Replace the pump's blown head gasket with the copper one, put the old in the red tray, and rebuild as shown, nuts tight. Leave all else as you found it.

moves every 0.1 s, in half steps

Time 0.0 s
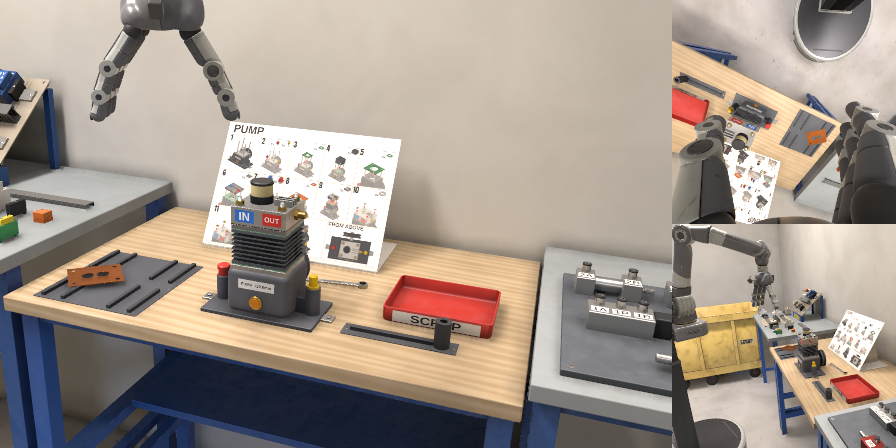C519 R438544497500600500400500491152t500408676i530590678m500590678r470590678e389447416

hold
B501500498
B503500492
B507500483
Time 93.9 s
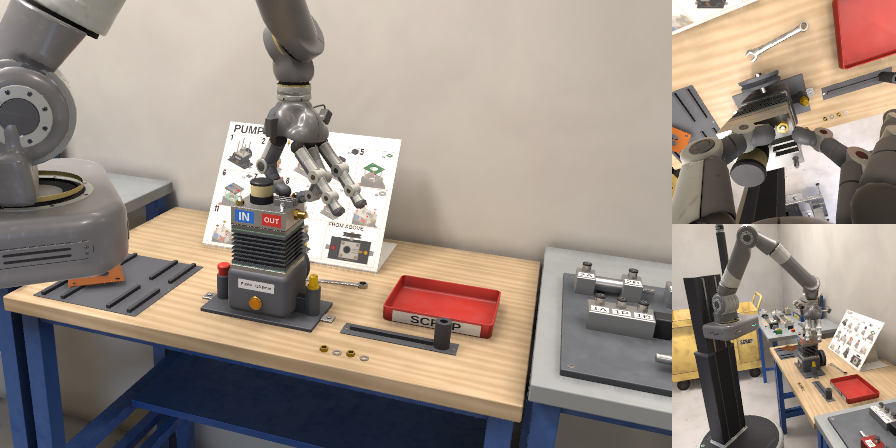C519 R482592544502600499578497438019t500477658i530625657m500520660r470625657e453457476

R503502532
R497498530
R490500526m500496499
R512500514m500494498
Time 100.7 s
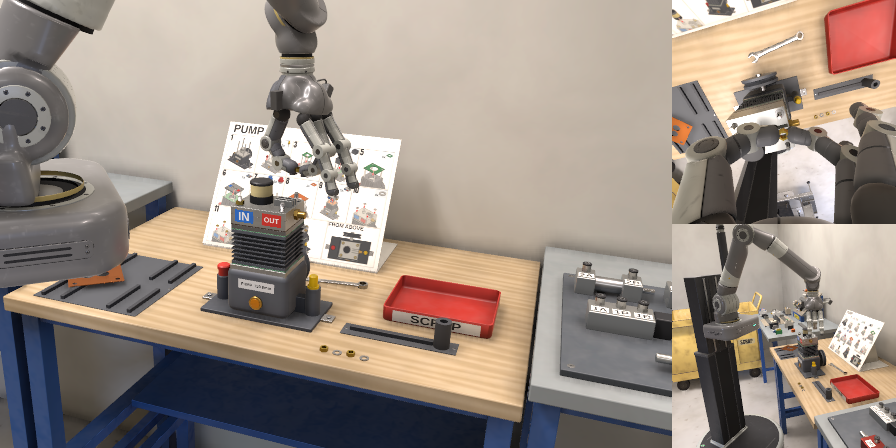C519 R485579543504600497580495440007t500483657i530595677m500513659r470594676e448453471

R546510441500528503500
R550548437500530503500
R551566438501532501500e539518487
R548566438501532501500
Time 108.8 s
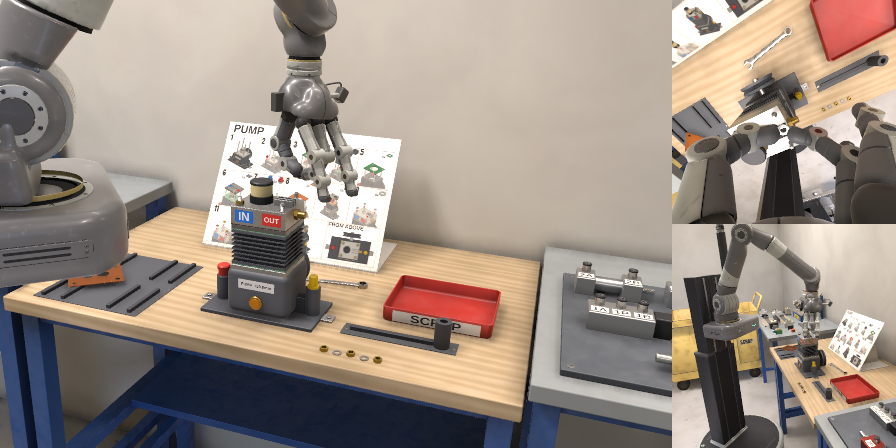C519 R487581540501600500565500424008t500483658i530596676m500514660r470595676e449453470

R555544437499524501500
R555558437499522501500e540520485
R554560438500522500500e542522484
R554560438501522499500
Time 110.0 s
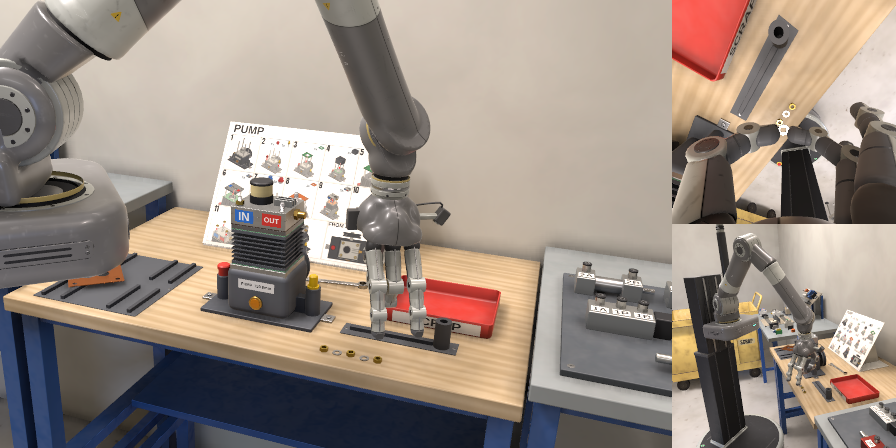C519 R522621499499600500519500402008t500483658i530595676m500514660r470594676e477473461

R528584466500512497500
R517582478500508500500
R508572491500504500500
R503554497500502497500
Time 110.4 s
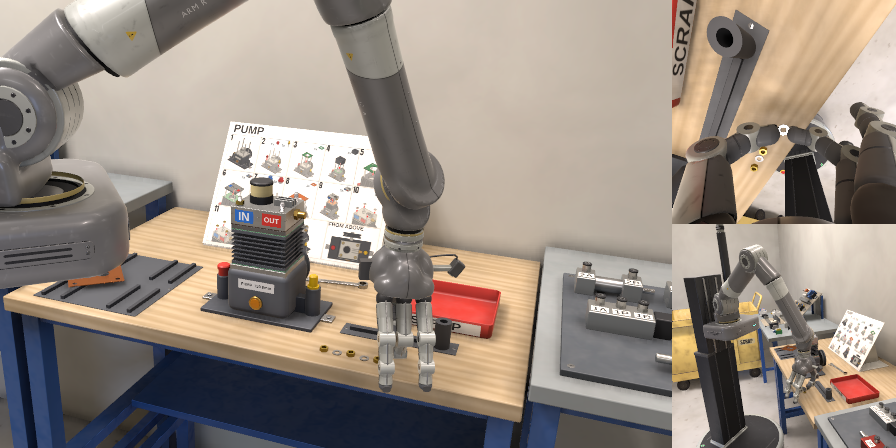C519 R527639493499600500512500401008t500483658i530595676m500514660r470594676e486485463

R500536500
R497522500
hold
hold
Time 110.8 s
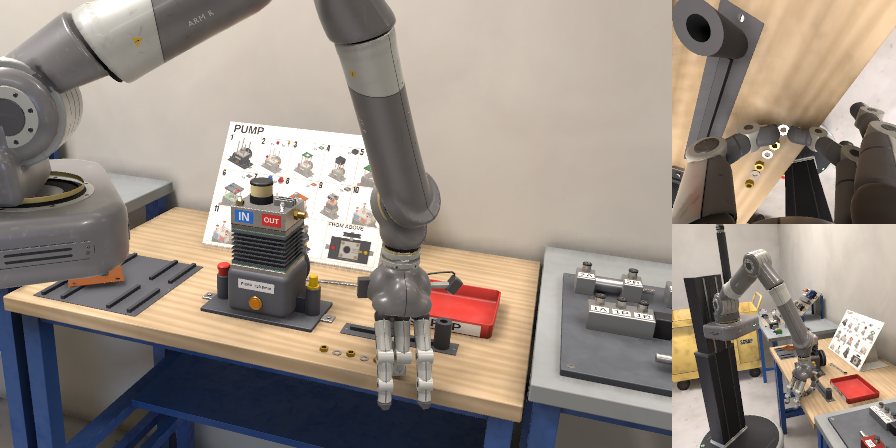C519 R527645493500600500512500401008t500483658i530595676m500514660r470594676e488489465

hold
hold
Rt500502499m500497499
R500500500t500501500m500499500
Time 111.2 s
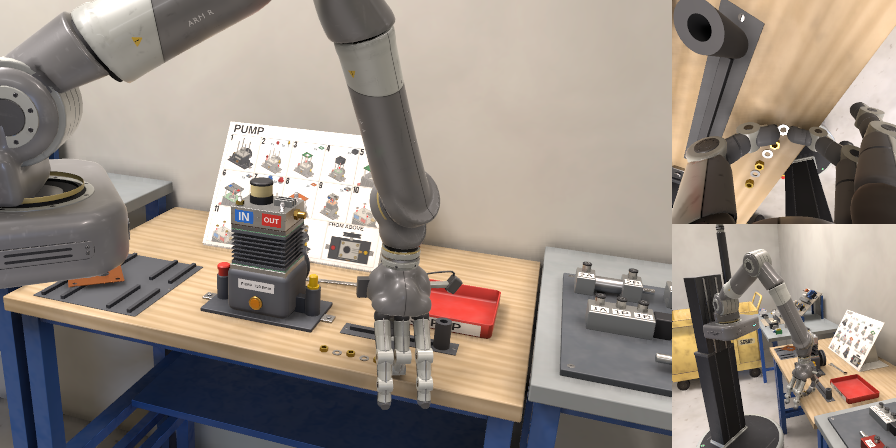C519 R527644493500600500512500401008t500483658i530595676m500514660r470594676e488488465

Rt500498500m500502500
Rt500497500m500503500
Rt500495500i500502499m500505500r500502499
Ri500515492m500505500r500516492
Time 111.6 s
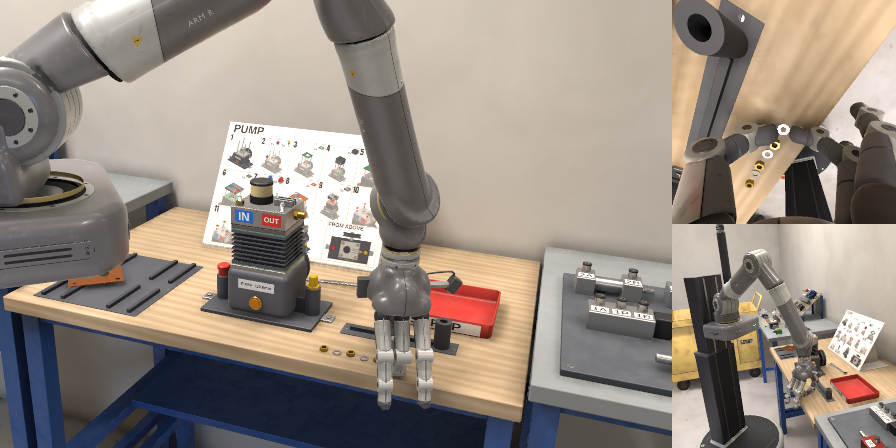C519 R527645493500600500512500401014t500480658i530595676m500517660r470594676e488489465

Ri500520489r500519490
Ri500519488r500521487
Ri500514490r500515489
Ri500510492r500511492
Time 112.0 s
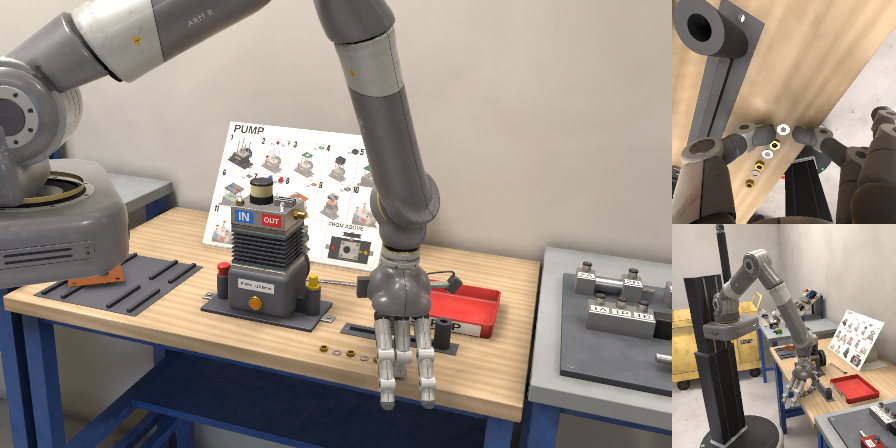C519 R527645493500600500512500401019t500478658i530617663m500520660r470618662e488489465

R500492500500498500500i500507495r500506495
R500476500500496500500r500503498
R500456500500482500500i500501499e486472477
R501440501500460500500i500501499r500504497e481464464
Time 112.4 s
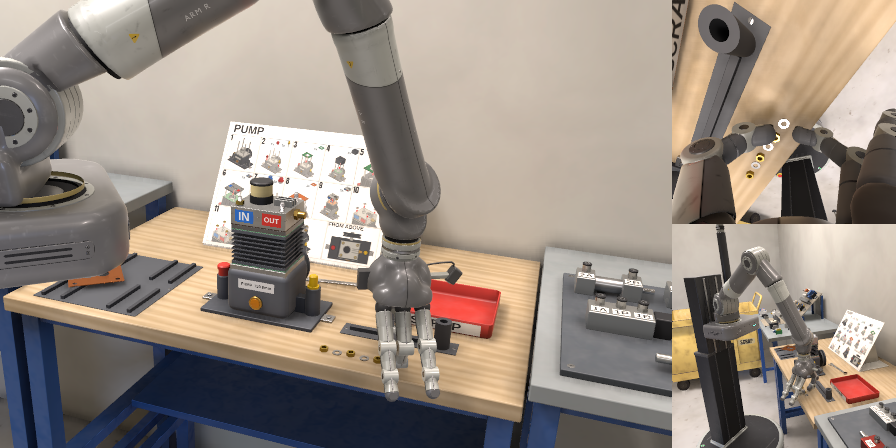C519 R527639493500600500518500402020t500477658i530623659m500520660r470622659e486485463

R500432500499446501500r500503497e478462461
R500430500499440501500i500503497
R500430500500440500500
R497430500500440500500
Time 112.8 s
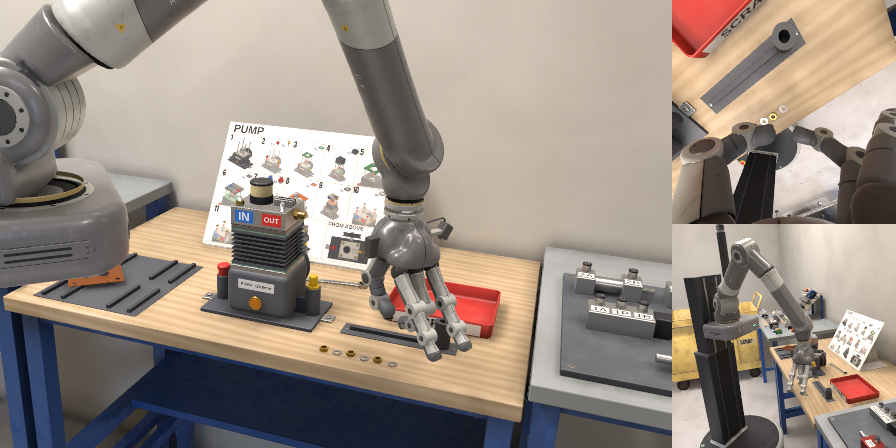C519 R527624493501600500559499419020t500477658i530622659m500520660r470625657e480476455

R492434503499440501500
R486440509499440501500i500504496
R481444515500440500500e473474476
R474448517500442500500e473476476
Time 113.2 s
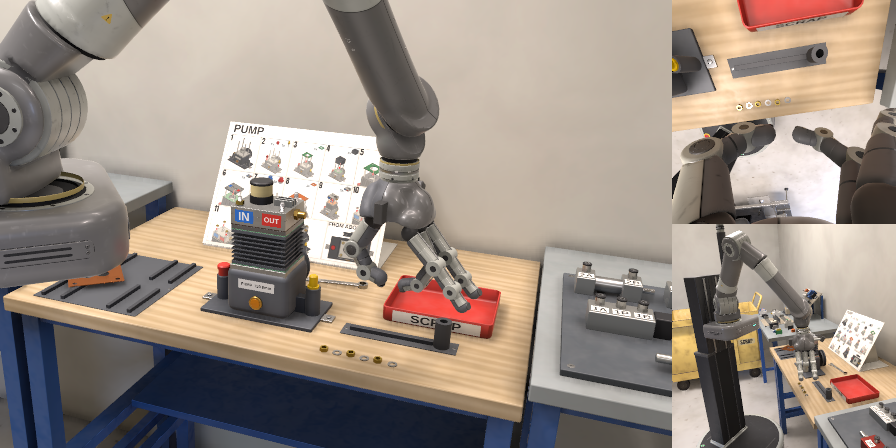C519 R524610495502600500589498455020t500477658i530622659m500520660r470625656e473468449

R470454518500442500500
R463458523499440501500
R456462527499440501500
R450466531500440500500
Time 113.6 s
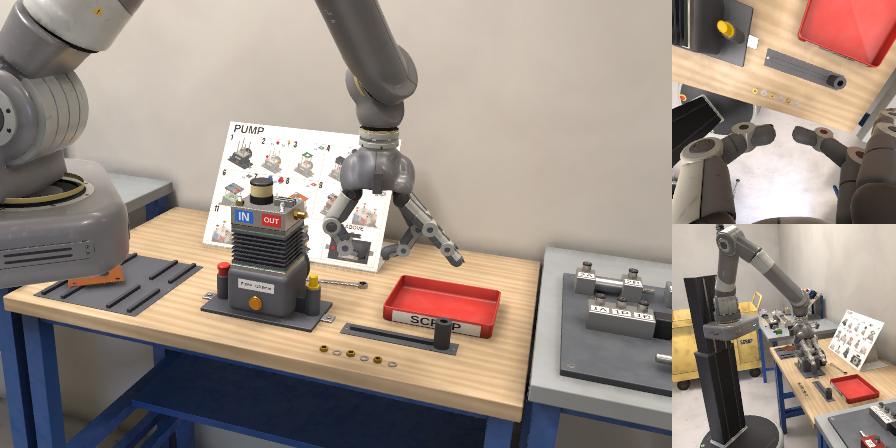C519 R515600500502600500600498500020t500477658i530622659m500520660r470625656e467463447

R448468531501440501500
R445470534500440503500e481486491
R445472534499442501500e481488494
R445472534500442500500e481488497
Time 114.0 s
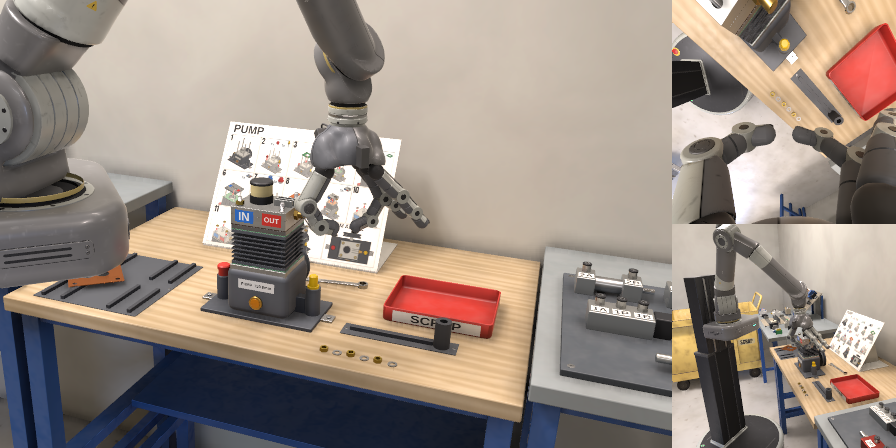C519 R503593508502600501589498546020t500477658i530622659m500520660r470625656e461459446

R444472535500440500500
R444472535500440503500
R445472534500440503500
R445470534501440501500
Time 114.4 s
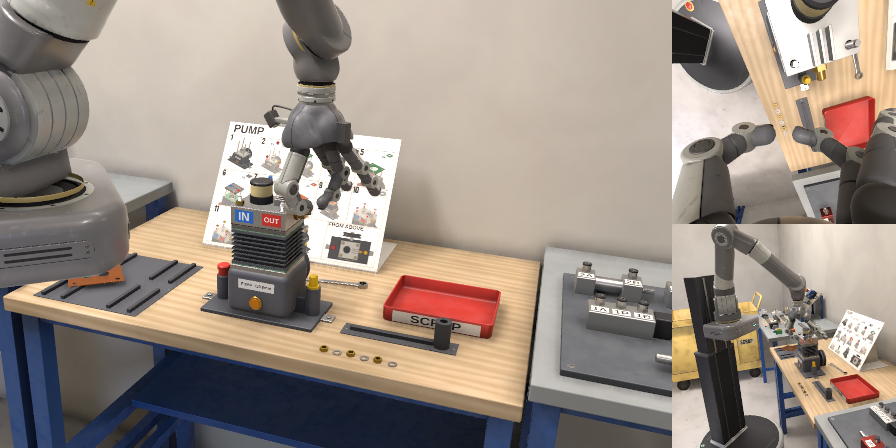C519 R491586516501600501558498581020t500477658i530622659m500520660r470625656e456455445

R444470535501440501500
R445472534500442500500
R445472534500442500500e498500496
R444472535499440501500
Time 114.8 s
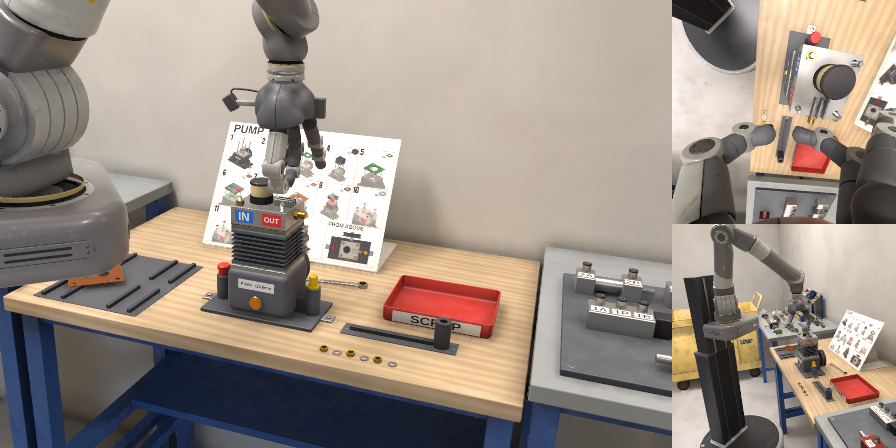C519 R478580524501600502515498599020t500477658i530622659m500520660r470625656e453454445

R445474534500440503500
R445478534501440501500
R445494534501442501500
R445516534499442501500
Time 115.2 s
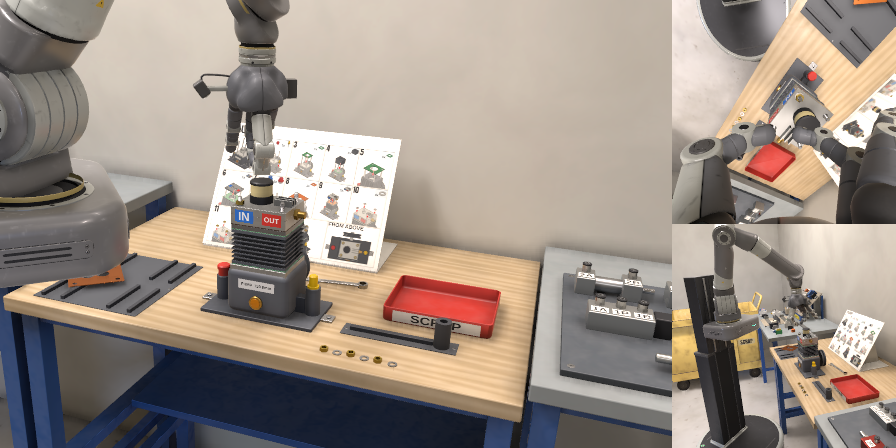C519 R466576531500600503469498595020t500477658i530622659m500520660r470625656e455455446

R457538529499452501500
R474558517501472501500
R487558505501488501500
R497544500e526520519
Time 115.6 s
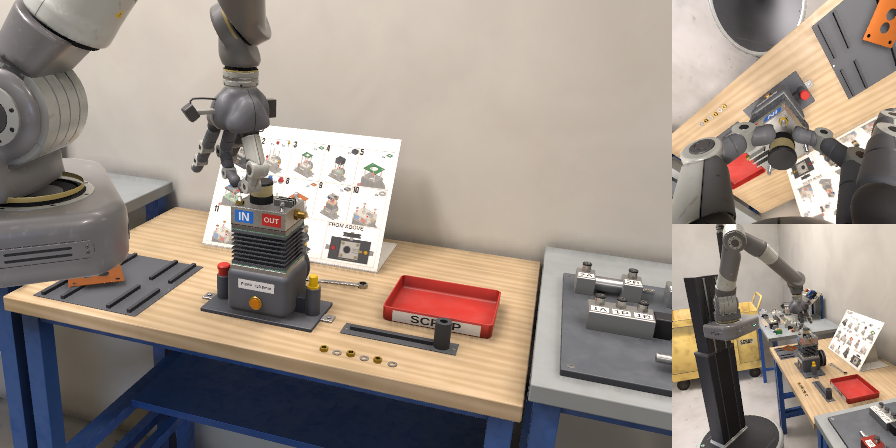C519 R459587536498600501446498584020t500477658i530622659m500521660r470625656e463460454

R500530500
R500518500
R500510500
R500506500
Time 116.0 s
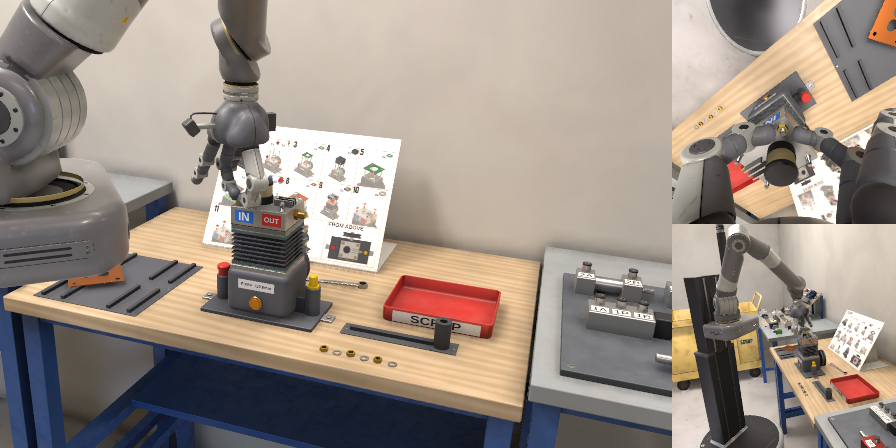C519 R459591536498600502446498584020t500477658i530622659m500521660r470625656e466462456

hold
hold
hold
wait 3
R512500492499500499500
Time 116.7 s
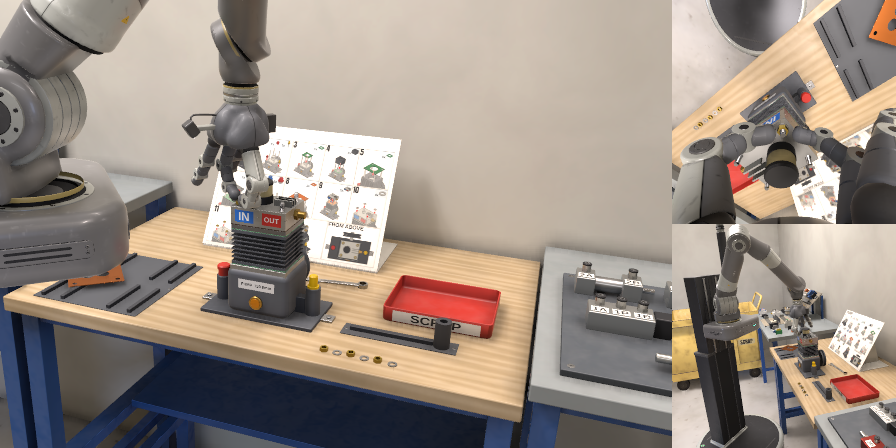C519 R459592536498600502446498584020t500477658i530622659m500521660r470625656e466462456

R522500488496500496500
R505500483
R485500481m500498499
R487500472m500496499
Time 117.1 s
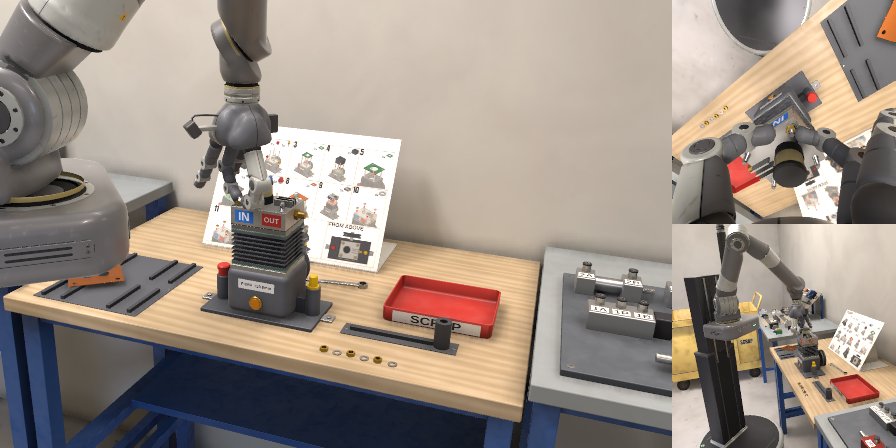C519 R460592533500600500446500584023t500477658i530622659m500524661r470625656e464461455

R497502468m500495498
R477502484m500492497
R452502508m500491497
R462502539m500497499
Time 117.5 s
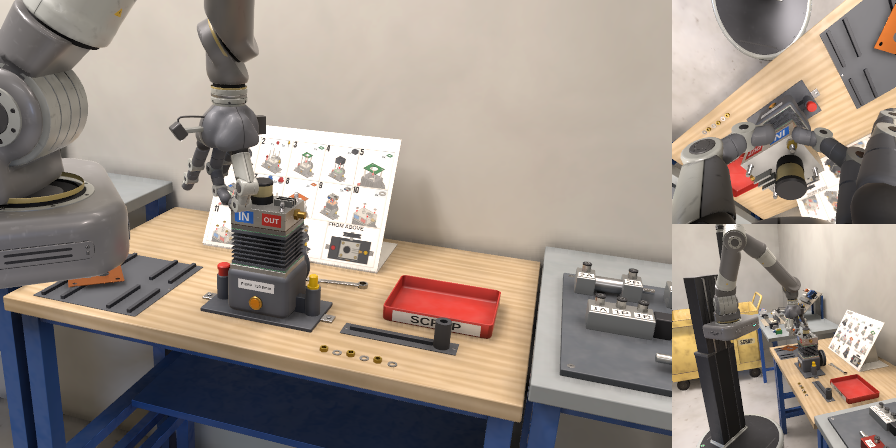C519 R454592530500600500446500584018t500477658i530622659m500519659r470625656e461459455

R494500554m500501501
R518500530m500502501e522518517
R528500502
R534498504
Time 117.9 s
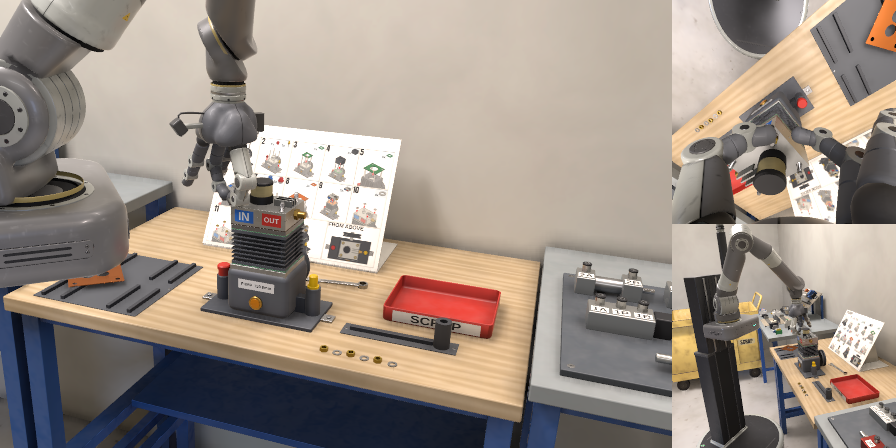C519 R455592536500600499446501584018t500478657i530622659m500519660r470625656e465461460

R538500518
R538502505
R523502475
R500498465
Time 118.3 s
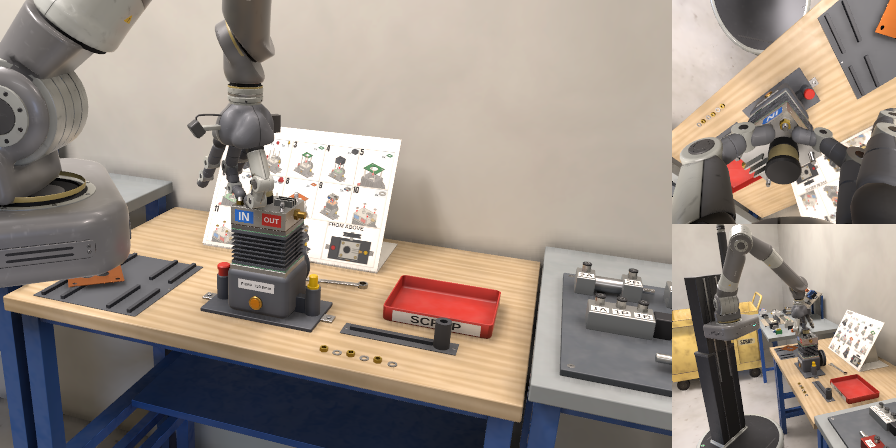C519 R462592535500600500446500584020t500477658i530622659m500520660r470625656e466462457

R483498474
R487502472
R499502469m500495499
R475502483m500493498
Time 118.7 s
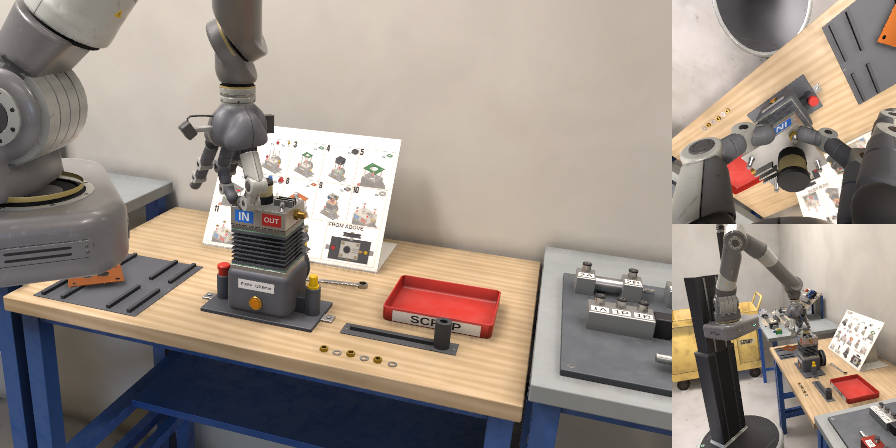C519 R459591530500600500446500584026t500477658i530622659m500526662r470625656e463459453

R451502506m500491497
R462502539m500497499e507508536
R494500554m500501500
R518500530
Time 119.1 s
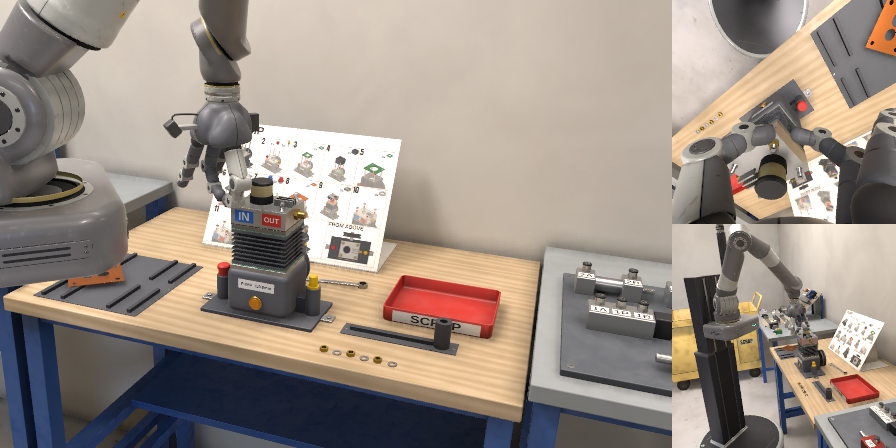C519 R453592537500600500446500584018t500477658i530622659m500519660r470625656e464461460

R528500502
R536500505
R537502515
R537502504
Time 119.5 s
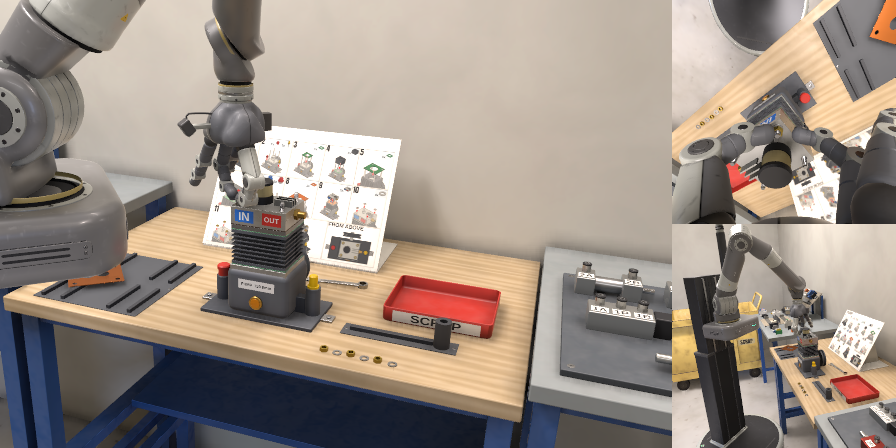C519 R459592538500600500446500584021t500476658i530622659m500520660r470625656e465462460

R523500475t500502500
R498498466
R483500474
R489502471m500496499
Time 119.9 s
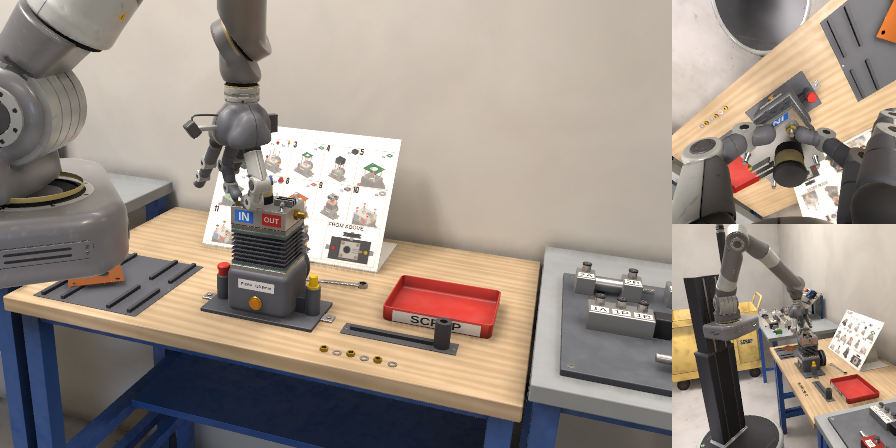C519 R460592533500600500446500584023t500478658i530622659m500524661r470625656e464461456

R499502469m500495499
R475502483
R451502509m500492498e494496519
R461500540m500497499e507508536
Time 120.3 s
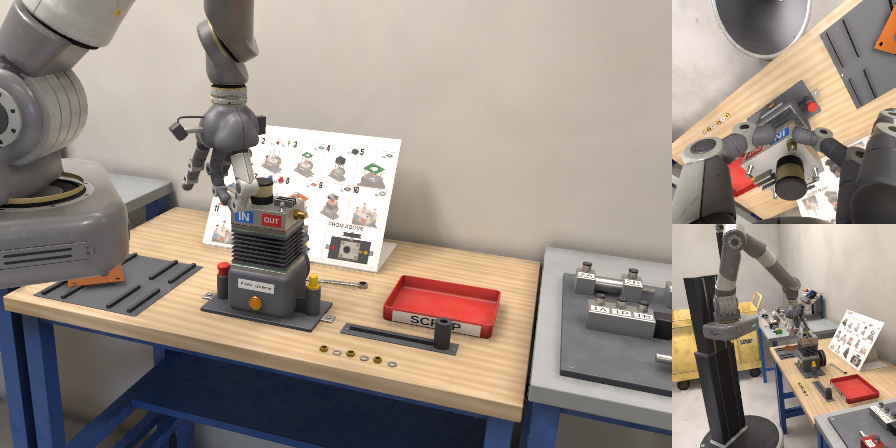C519 R454592530500600500446500584018t500478658i530622659m500519660r470625656e461459455

R494500554m500501500
R520500529
R528500502
R536500505t500499500
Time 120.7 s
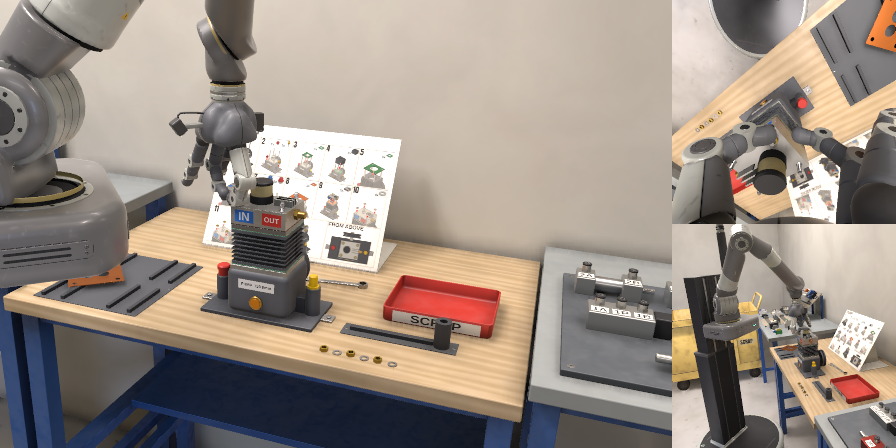C519 R455591536500600499446501584018t500479658i530622659m500520660r470625656e464461460

R538502518
R540502507
R523502475
R500498465
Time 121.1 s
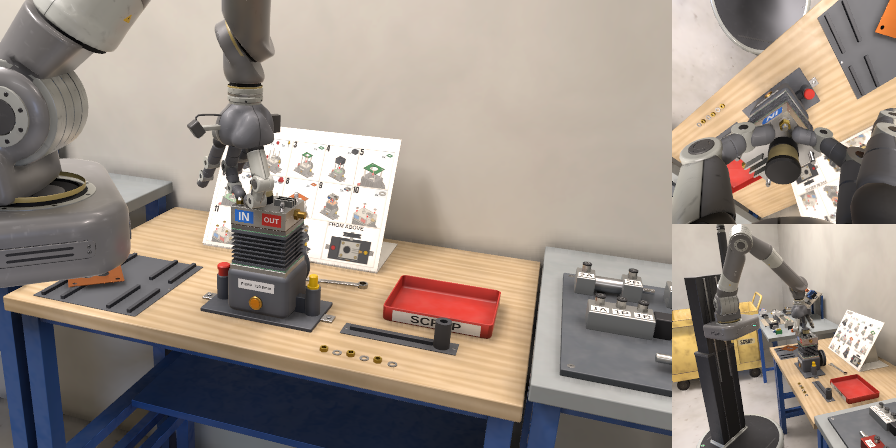C519 R462592535500600500446500584020t500477658i530622659m500520660r470625656e465462457

R483498474
R489502471m500496499
R499502469m500495499
R475502483
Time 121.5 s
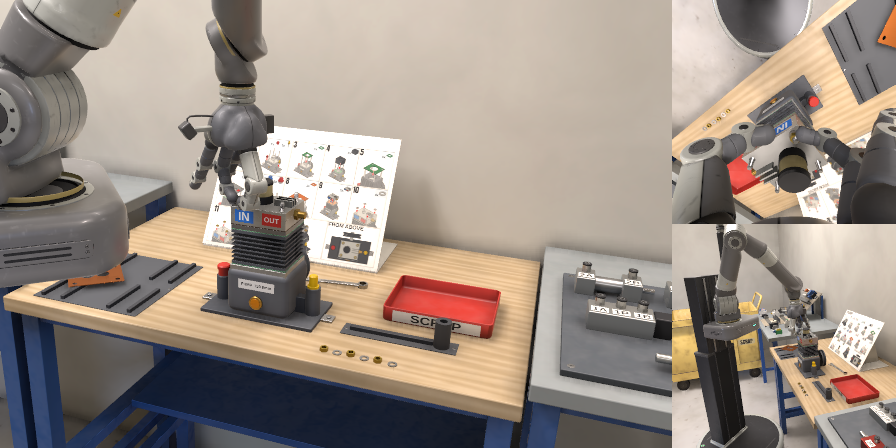C519 R459591530500600500446500584024t500477658i530622659m500525661r470625656e462459454

R451502509m500493498e494498519
R462500541m500498499
R495500553
R520500529m500501500
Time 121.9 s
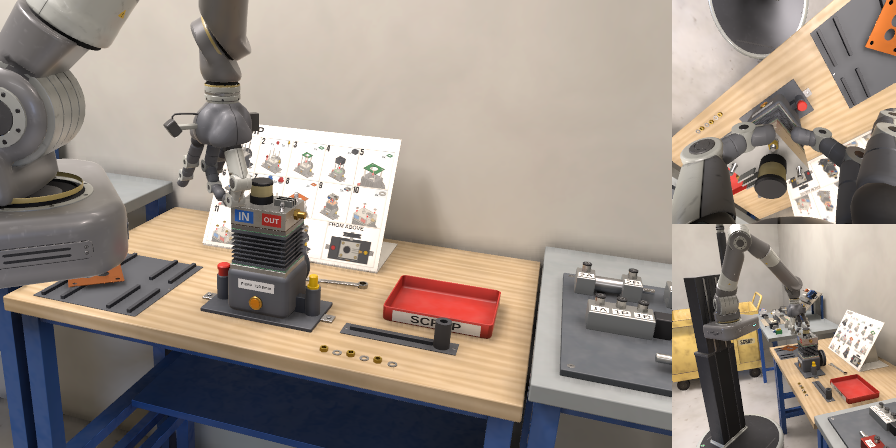C519 R453592537501600500446500584018t500477658i530622659m500519660r470625656e463460460

R528500502
R536500505
R535502518t500500501
R523502507504498501500
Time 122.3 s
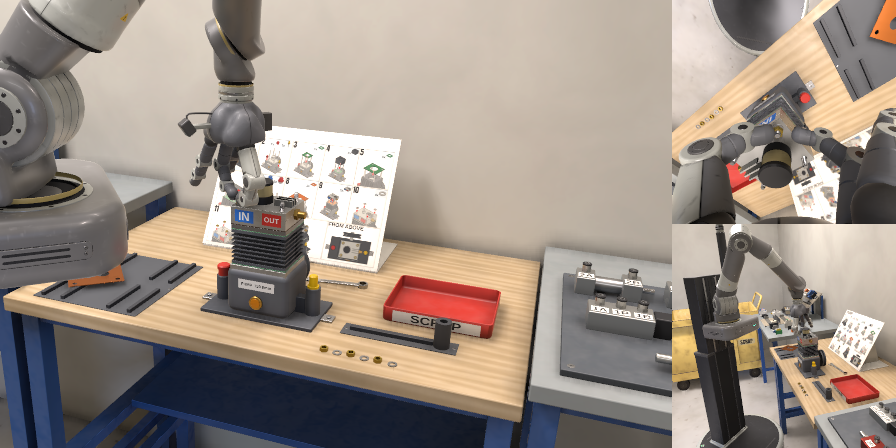C519 R459592538500600500446500584020t500476658i530622659m500520660r470625656e465462460

R502500483506498503500
R495498479t500502500
Rt500501500
hold
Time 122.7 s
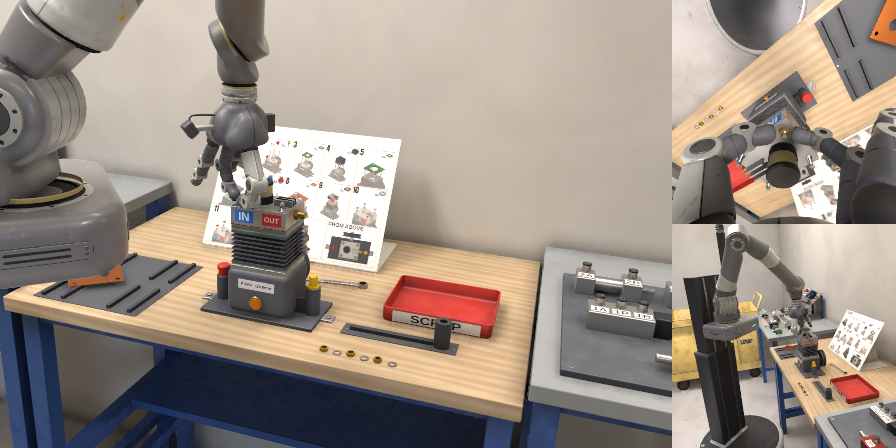C519 R459592535499600502446497584018t500478658i530622659m500520660r470625656e465461456

hold
hold
hold
R514502497
